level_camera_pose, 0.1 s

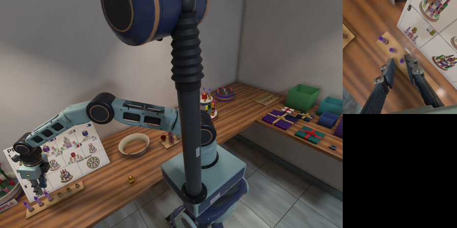R -690 653 489, -31 95 -2, -9 -1 100, 26. Base. Camera 773, -6 53 85, 99 11 0
R328663372469595498491499600026 B500500500

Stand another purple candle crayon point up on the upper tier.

R327668373468595498491499600026
